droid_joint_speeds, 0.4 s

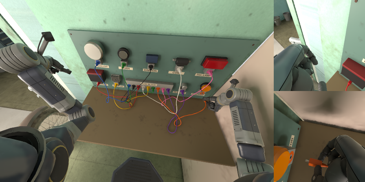R joints 61 46 -56 80 37 -85 109, 561 -387 90, 51 53 -68, -7 -76 -64, 3, tips 18 34 107, 18 57 109, 7 46 61, -10 44 55, -22 42 50. L joints 25 51 14 113 -4 -115 31, 471 432 337, 47 -21 -86, -46 -89 -4, 25, tips 17 -19 106, 17 -75 108, 7 -43 75, -10 -40 66, -21 -39 59. Torso joints 637. Base. Camera 110 11 655, 64 10 -76, 15 -99 0

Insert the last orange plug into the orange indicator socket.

[-0.19, 0.12, 0.07, -0.24, 0.03, 0.08, 0.01, 1.00, 0.000, 0.000, 0.000, 0.000, 0.000, 0.000, 0.000, 0.000, 0.000, 0.000, 0.000, 0.000, 0.000, 0.000, 0.000, 0.00, 0.00, 0.00, 0.00, 0.00, 0.00, 0.00, 0.73, 0.000, 0.000, 0.000, 0.000, 0.000, 0.000, 0.000, 0.000, 0.000, 0.000, 0.000, 0.000, 0.000, 0.000, 0.000, 0.000, 0.000, 0.000, 0.000]
